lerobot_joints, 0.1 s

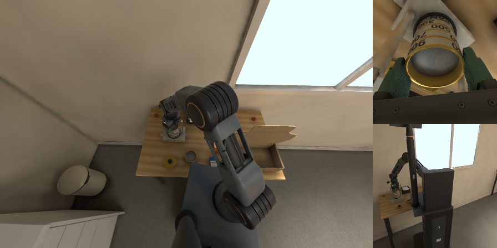R joints -48 40 99 0 42 -16, 378 355 133, 0 0 -100, 90 -44 0, 75. Torso joints 569. Base. Head 13 58. Camera 7 182 782, 52 12 -85, 23 -97 0
{"j1.pos": -48.1, "j2.pos": 39.8, "j3.pos": 98.8, "j4.pos": 0.0, "j5.pos": 41.7, "j6.pos": -15.7, "grip.pos": 79, "t1.pos": 568.7, "forward.pos": 0.0, "left.pos": 0.0, "turn_left.pos": 0.0, "pan.pos": 13.1, "tilt.pos": 57.7}

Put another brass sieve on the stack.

{"j1.pos": -48.1, "j2.pos": 40.0, "j3.pos": 98.8, "j4.pos": 0.0, "j5.pos": 41.6, "j6.pos": -15.6, "grip.pos": 93, "t1.pos": 568.7, "forward.pos": 0.0, "left.pos": 0.0, "turn_left.pos": 0.0, "pan.pos": 13.0, "tilt.pos": 57.7}
